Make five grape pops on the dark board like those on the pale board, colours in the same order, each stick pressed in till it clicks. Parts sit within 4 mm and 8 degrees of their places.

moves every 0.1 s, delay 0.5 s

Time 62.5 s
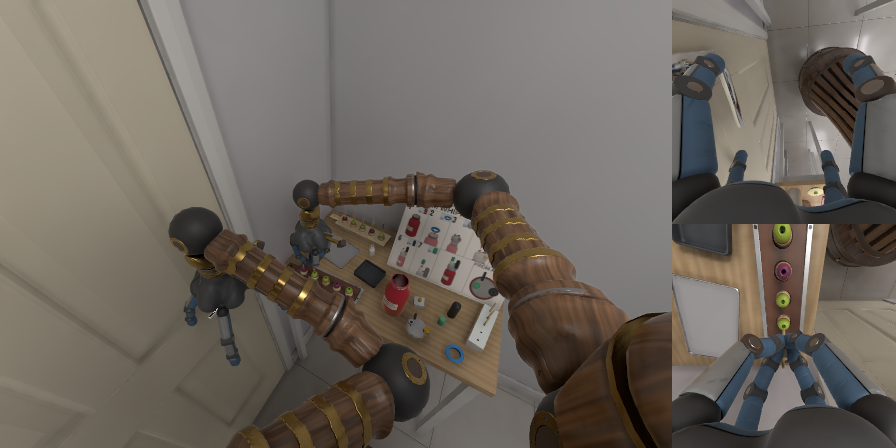C544 R478676393499600499403499474000t500493679i509500678m500511679r490501678e575584361 L437648331500600500599500517195t500610679i610500679m500390679r390500679e520618283

R499507499
R499506498
R499506498
Rt501518488i470501478m503470478r522501486
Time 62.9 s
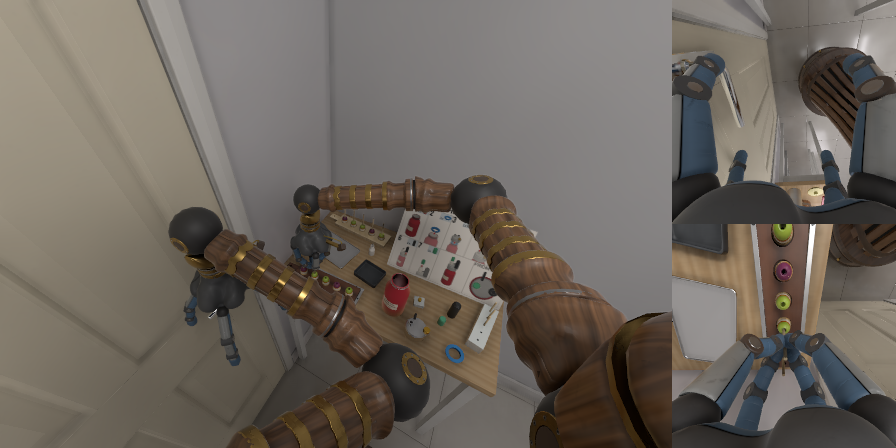C544 R478680393499600499403499474000t500493679i508500678m500511679r490501678e575587361 L437648331500600500599500517195t500610679i610500679m500390679r390500679e520618283

Rt501520487i467501475m503466475r525501483
Rt501522485i464501471m503463472r528501480
Rt501523484i463501470m503462470r529501479
Rt501518488i471501478m503471479r523501485
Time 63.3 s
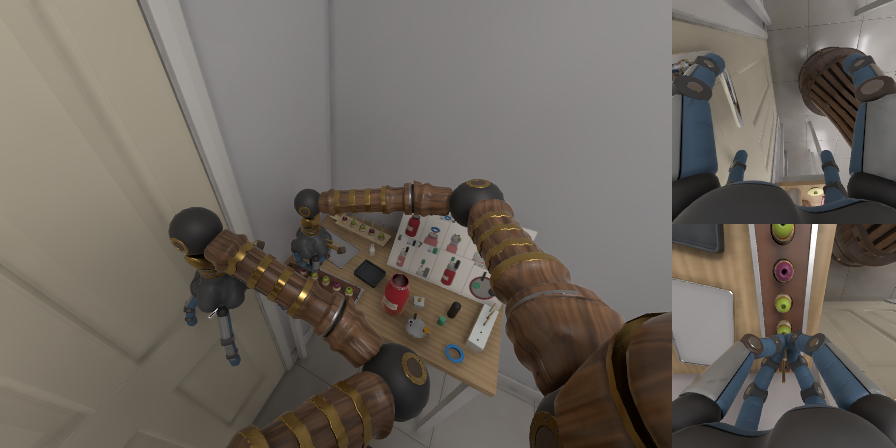C544 R478683393499600499403499474000t500493679i508501678m500511679r490501678e574588360 L437648331500600500599500517195t500610679i610500679m500390679r390500679e520618284

R500502498t500506497i489501494m501489494r508500496
R500500498t500499500i501500500m500501500r499500500
R499500499t500499500i501500500m500501500r499500500
R499500499t500498499i501500499m500501499r498500499
Rt500498499i502500499m500502499r498500499
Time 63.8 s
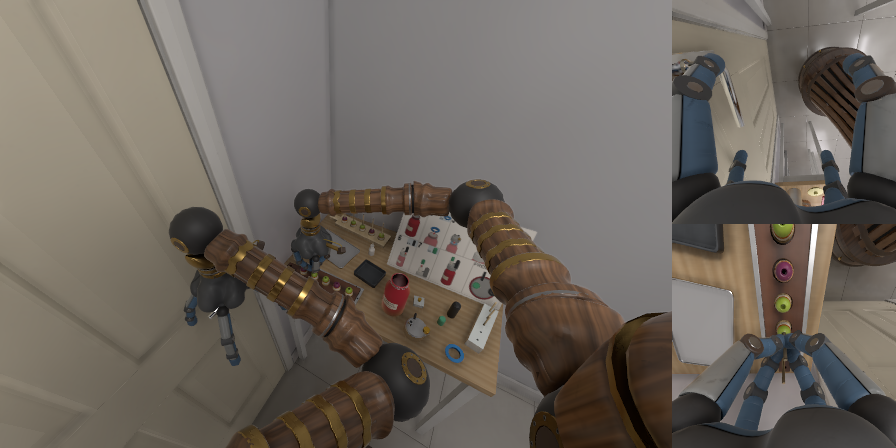C544 R478683393499600499403499474000t500493678i508500678m500511679r491501678e574589361 L437648331500600500599500517195t500610679i610500679m500390679r390500679e520618284

R499499498t500493500i505500500m500505500r494500500
R499497498t500486500i513500500m500512499r488500500
R499495499t500486501i514500501m500512500r487499501e498496501
R500491499t500491500i510500500m500508500r492499500e500494501
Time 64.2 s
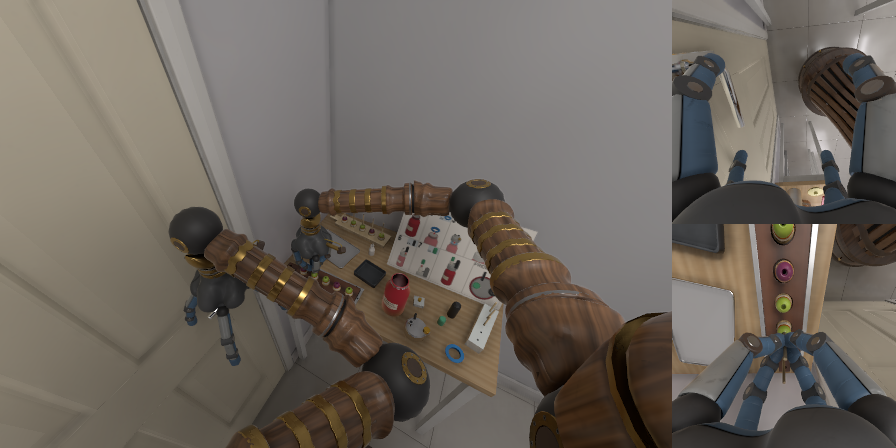C544 R478682393499600499403499474002t500491679i511500679m500513680r488501679e575588360 L437648331500600500599500517195t500610679i610500679m500390679r390500679e520618284

R500485498i505500501r496499501e501492501
R502476498e504488501
R507468497e510485500
R521469490500501500500e523483497
